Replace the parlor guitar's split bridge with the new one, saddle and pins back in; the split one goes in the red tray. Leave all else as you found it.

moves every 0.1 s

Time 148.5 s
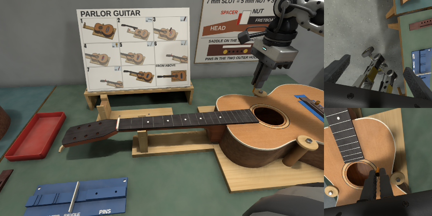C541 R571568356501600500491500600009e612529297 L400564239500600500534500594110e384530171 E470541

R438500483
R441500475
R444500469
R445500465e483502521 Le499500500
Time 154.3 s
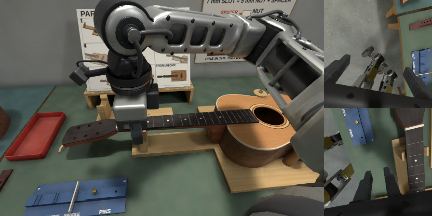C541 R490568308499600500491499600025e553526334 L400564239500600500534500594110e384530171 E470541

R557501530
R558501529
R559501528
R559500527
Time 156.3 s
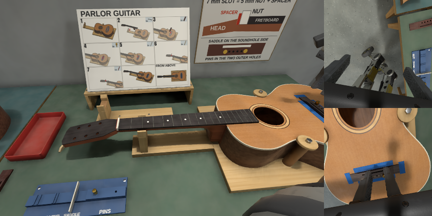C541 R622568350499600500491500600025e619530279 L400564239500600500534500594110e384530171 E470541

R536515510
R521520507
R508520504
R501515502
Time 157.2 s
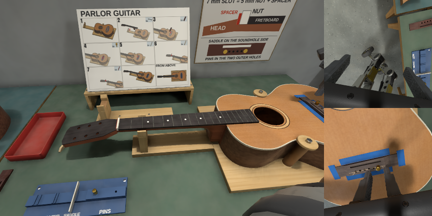C541 R630577352500600500491500600025e619530281 L400564239500600500534500594110e384530171 E470541

R499513501
R500514501
R501511500
R500506500
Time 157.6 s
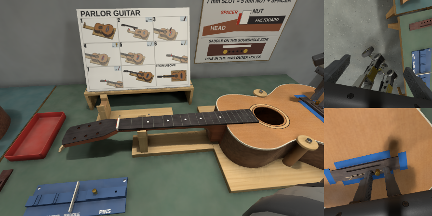C541 R630582352500600500491500600025e619530281 L400564239500600500534500594110e384530171 E470541

hold
hold
R500500500500500500476
hold
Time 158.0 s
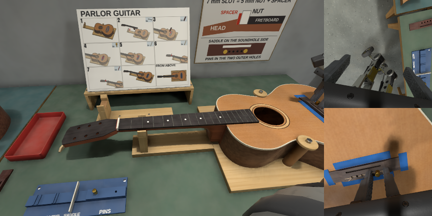C541 R629582352500600500491500600009e619530281 L400564239500600500534500594110e384530171 E470541

hold
hold
R500499500
R500493500
R500486500
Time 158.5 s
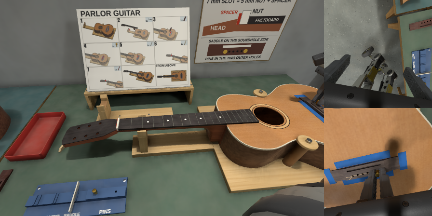C541 R629580352500600500491500600009e618530281 L400564239500600500534500594110e384530171 E470541

R500480500
R500478500
R500486500
hold
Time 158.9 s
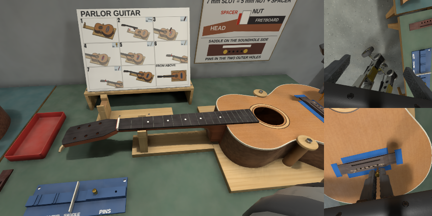C541 R630573352500600500491500600009e618529282 L400564239500600500534500594110e384530171 E470541

R500500500
hold
R498498500
R489489503
R477481506
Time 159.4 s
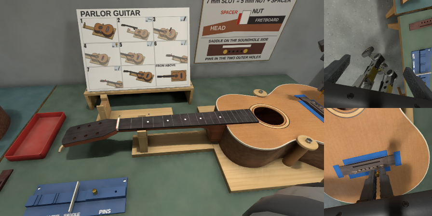C541 R626570353500600500491500600009e618529282 L400564239500600500534500594110e384530171 E470541

R459486509e497502511
R444495512e496505515
R438499514
R437500513
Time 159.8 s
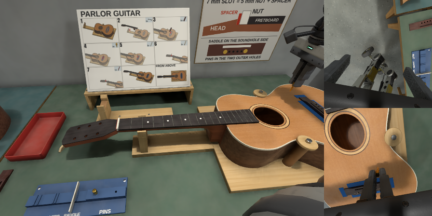C541 R602568358501600500491500600009e616530288 L400564239500600500534500594110e384530171 E470541

R436501507
R436500501
R436500494
R437500487
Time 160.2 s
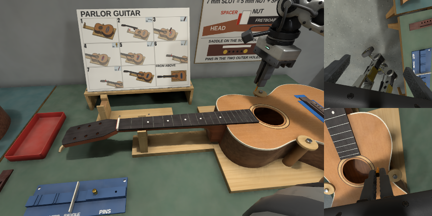C541 R574568358501600500491500600009e612530297 L400564239500600500534500594110e384530171 E470541

R440500480
R442500473
R445500468
R446500464
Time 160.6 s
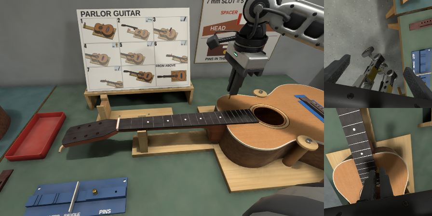C541 R549568346501600501491499600009e607530304 L400564239500600500534500594110e384530171 E470541

R447500463
R447500463e477498525 Le499500500
R447500463
R447500463
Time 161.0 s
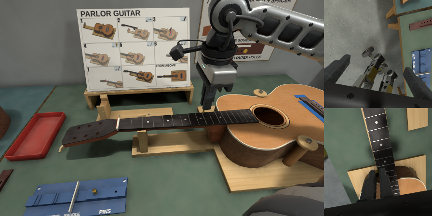C541 R526568329501600501491499600009e597530315 L400564239500600500534500594110e384530171 E470541

R447500463
R447500464
R447500463e443492528
R447500463e439492524
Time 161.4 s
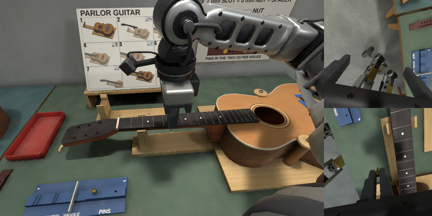C541 R503567313501600501491499600009e575527329 L400563239500600500534500594110e384529171 E470541

R447501464e433494518
R447505464e431496511
R450517469
R454530475
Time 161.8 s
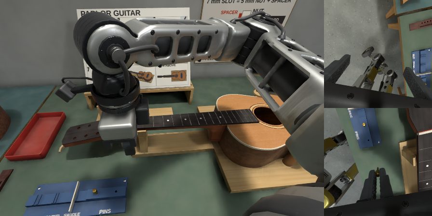C541 R481573299501600500491500600009e546527334 L400564239500600500534500594110e384529172 E470541

R462543482
R471549489
R483548494
R492542498
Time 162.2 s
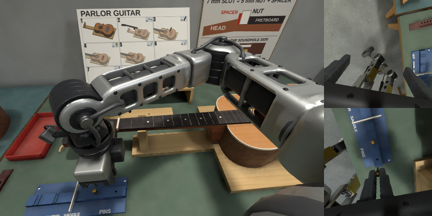C541 R470593293501600500491500600009e531537333 L400564239500600500534500594110e384529171 E470541

R497532501
R499521501
R500511501
hold
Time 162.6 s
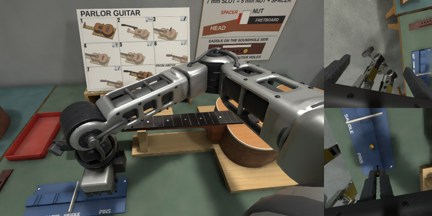C541 R470600294500600500491500600009e531542332 L400564239500600500534500594110e384530171 E470541

hold
hold
R500502499
R500504499
R500505499
